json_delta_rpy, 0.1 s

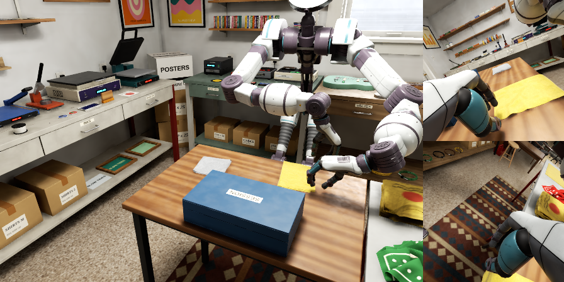R 582 194 843, 0 -34 -94, -10 94 -34, 26, tips 22 35 154, 30 81 155, 6 81 155. L 819 228 847, -12 -37 -92, -24 91 -34, 26, tips 21 -35 153, 30 -81 155, 6 -81 154. Base. Camera 1824 294 1456, -80 -42 -42, -45 89 -2

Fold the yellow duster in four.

{"right": {"position": {"x": 0.1, "y": 0.7, "z": 5.0}}, "left": {"position": {"x": 0.2, "y": 0.7, "z": 7.4}}}
